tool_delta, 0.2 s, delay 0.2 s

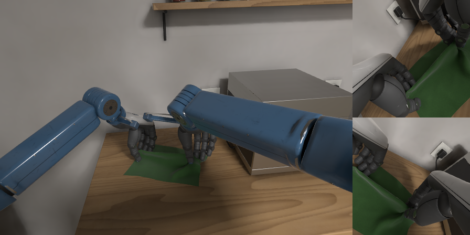R 37 472 622, 1 100 -1, 24 0 97, 0, tips 20 57 177, 30 73 179, 6 72 177, -18 70 172, -39 73 155. L -137 496 682, 0 100 0, -53 0 -85, 33, tips 21 -39 176, 30 -93 178, 6 -93 177, -18 -95 173, -39 -97 155. Camera 521, -1 46 89, 100 3 0

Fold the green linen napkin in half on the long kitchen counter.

Rt504522492i499486495m501496498r500500500l500500500 L501500505500500500499t500500500i500500500m500500500r500500500l500500500
